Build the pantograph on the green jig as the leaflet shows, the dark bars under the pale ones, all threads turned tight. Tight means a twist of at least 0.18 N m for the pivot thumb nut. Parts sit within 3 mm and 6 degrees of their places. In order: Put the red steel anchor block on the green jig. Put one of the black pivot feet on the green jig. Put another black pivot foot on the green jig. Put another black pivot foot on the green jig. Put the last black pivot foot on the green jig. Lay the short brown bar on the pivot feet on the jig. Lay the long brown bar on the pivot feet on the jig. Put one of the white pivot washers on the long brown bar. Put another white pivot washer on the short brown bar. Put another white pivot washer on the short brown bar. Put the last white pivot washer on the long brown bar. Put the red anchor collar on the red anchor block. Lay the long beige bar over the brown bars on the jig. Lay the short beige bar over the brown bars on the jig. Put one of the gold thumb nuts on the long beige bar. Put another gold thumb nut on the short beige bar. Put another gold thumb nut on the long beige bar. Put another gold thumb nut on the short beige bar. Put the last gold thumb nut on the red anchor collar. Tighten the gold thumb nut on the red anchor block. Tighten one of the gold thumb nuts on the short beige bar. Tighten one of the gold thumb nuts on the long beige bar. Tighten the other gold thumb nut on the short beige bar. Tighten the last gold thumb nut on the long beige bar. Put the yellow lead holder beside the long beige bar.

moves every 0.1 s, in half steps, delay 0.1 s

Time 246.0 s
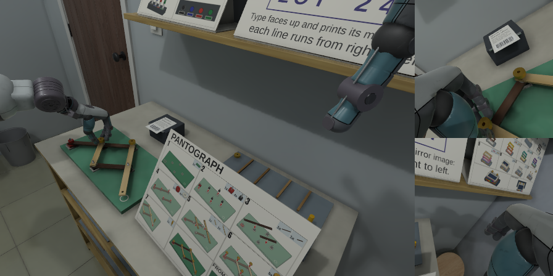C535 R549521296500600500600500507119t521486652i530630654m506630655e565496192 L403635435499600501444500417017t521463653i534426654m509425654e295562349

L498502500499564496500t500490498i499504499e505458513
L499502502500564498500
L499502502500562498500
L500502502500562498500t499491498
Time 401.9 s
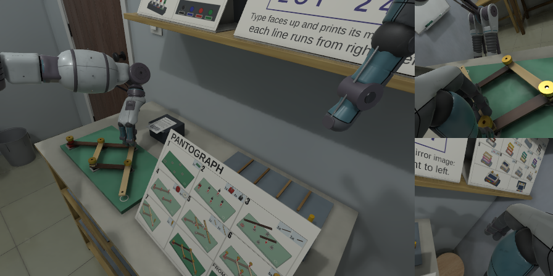C535 R549521296500600499600500507119t521486652i530630654m506630655e565496192 L434635434502600499501501600016t521460653i533423654m509424654e351556398

hold
hold
L498500500500486500500t500490497i499505498m500504498
L498500500500468500500t500496499i500502499m500502499
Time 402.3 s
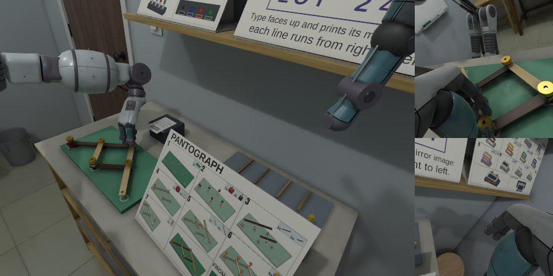C535 R549521296500600500600500507119t521486652i530630654m506630655e565496192 L434635434501600500501500600016t521460653i533423654m509424654e352557399

L498500499500438500500t500501500i500499500m500499500
L498500499500414500500
L496500499500398500500i500499500m500499500
L496498499500396498500t501500500i500499500m500499500e415460452
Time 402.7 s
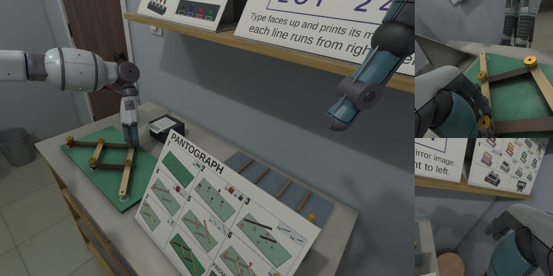C535 R549521296500600500600500507119t521486652i530630654m506630655e565496192 L434635434499600500455500589020t521462653i533422654m509422654e344554395

Re502506501 L498498499501394498500t501502500i500497500m500498500e411462445
L498498499501396498500t501503500i500497500m500497500
L500496500501400496500t500502500i500498500
L495502497501408496500t500502500
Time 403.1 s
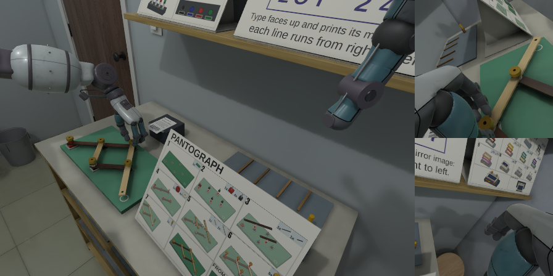C535 R549521296500600500600500507119t521486652i530630654m506630655e565496192 L434635435498600500407499536025t522464653i534419654m509419654e328546386

L497500497503422495500m500499500
L500500498503436497500
L501500498501446498500
L501500498501448498500e486478485
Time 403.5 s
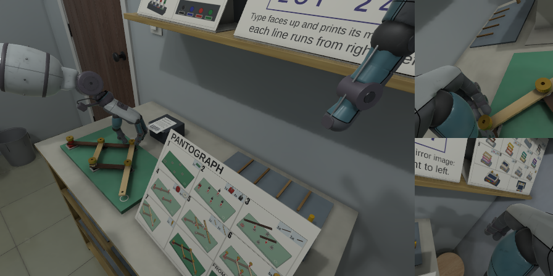C535 R549521296500600500600500507119t521486652i530630654m506630655e565496193 L433635434500600499401499485027t522466653i534418654m509418654e319539378

L500498500501450498500
L502498500502452500500
L500500498502452500500e496494493
L501500498502452500500
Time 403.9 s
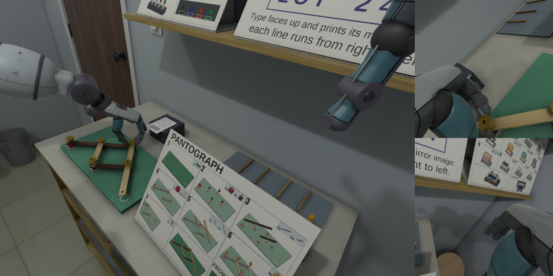C535 R549521296500600500600500507119t521486652i530630654m506630655e565496192 L433635434500600499413500451027t522466653i534418654m509418654e317534376

L501500498502452500500
L502498500502446500500
L500500500500440502500
L500500502502436501500
